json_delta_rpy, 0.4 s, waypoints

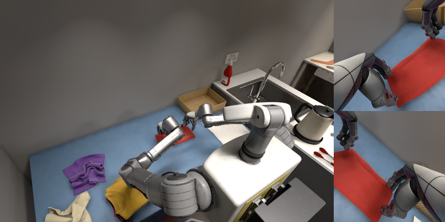R 611 -247 88, -6 -1 -100, 99 11 -6, 49, tips 13 18 134, 25 83 135, 7 83 136, -12 84 131. L 617 -50 89, -6 1 -100, -98 17 6, 49, tips 13 -18 134, 25 -83 135, 7 -84 135, -12 -84 131. Base. Camera -120 446 1081, 63 -42 -66, -52 -85 5

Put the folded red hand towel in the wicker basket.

{"right": {"position": {"x": -16.7, "y": 5.5, "z": -55.5}, "rotation": {"roll": 1.0, "pitch": -8.2, "yaw": -5.9}, "thumb": {"thumb_x": 0.2, "thumb_y": 0.5, "thumb_z": 0.0}, "index": {"index_x": 0.0, "index_y": 0.1, "index_z": 0.0}, "ring": {"ring_x": 0.0, "ring_y": 0.2, "ring_z": 0.0}}, "left": {"position": {"x": -6.7, "y": 0.9, "z": -56.0}, "rotation": {"roll": -1.9, "pitch": -8.2, "yaw": 2.2}, "grip": 0.48, "thumb": {"thumb_x": 0.1, "thumb_y": 0.3, "thumb_z": 0.0}, "index": {"index_x": 0.0, "index_y": -0.2, "index_z": 0.0}, "middle": {"middle_x": 0.0, "middle_y": -0.1, "middle_z": 0.0}, "ring": {"ring_x": 0.1, "ring_y": 0.7, "ring_z": 0.0}}, "base": {"forward": 0.1, "left": 0.0, "turn_left": 0.0}}
